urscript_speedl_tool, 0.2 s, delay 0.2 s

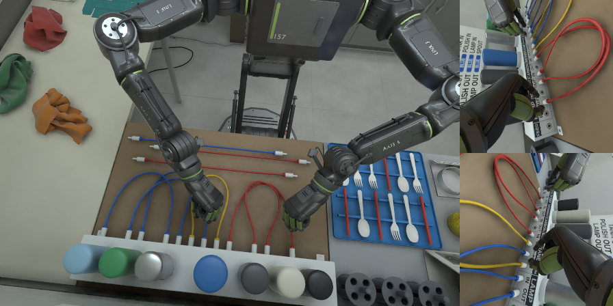R -51 716 116, -25 79 -57, 92 2 -38, 10, tips 15 30 124, 15 65 126, 7 43 74, -10 40 66, -22 39 59. L 213 717 93, 16 79 -59, 97 0 26, 10, tips 16 -30 124, 16 -65 126, 6 -44 74, -10 -41 66, -21 -39 59. Base. Camera 810, 3 92 40, 100 -3 0

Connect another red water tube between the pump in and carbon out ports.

speedl(in_tool([0.023, -0.158, -0.008, 0.58, -0.04, 0.76]), a=5) # right
rq_move(229) # right
set_thumb([0.000, 0.000, 0.000]) # right
set_index([0.000, 0.000, 0.000]) # right
set_middle([0.000, 0.000, 0.000]) # right
set_ring([0.000, 0.000, 0.000]) # right
set_little([0.000, 0.000, 0.000]) # right
speedl(in_tool([0.069, 0.037, -0.048, -0.58, -0.03, -0.73]), a=5) # left
rq_move(229) # left
set_thumb([0.000, 0.000, 0.000]) # left
set_index([0.000, 0.000, 0.000]) # left
set_middle([0.000, 0.000, 0.000]) # left
set_ring([0.000, 0.000, 0.000]) # left
set_little([0.000, 0.000, 0.000]) # left
set_base([0.000, 0.000, 0.00])
